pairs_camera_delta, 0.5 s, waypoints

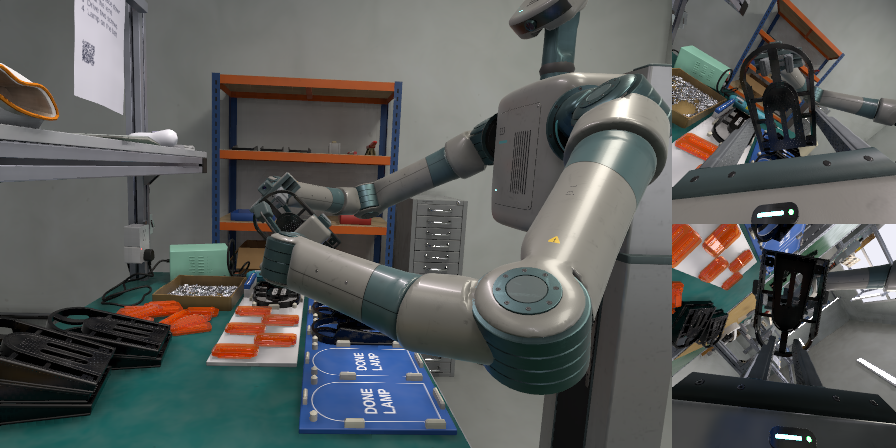R -133 -36 896, 11 21 -97, 73 -69 -6, 31. L -70 34 878, 1 -7 100, 73 -68 -6, 111. Base. Camera 328, 4 -99 -13

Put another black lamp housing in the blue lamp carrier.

R: position x=+2 y=+4 z=-17 rotation rx=+0.0 ry=+0.1 rz=+0.0 | L: position x=+0 y=+0 z=+0 grip=-11 | base forward=+0 left=+0 turn_left=+0.0
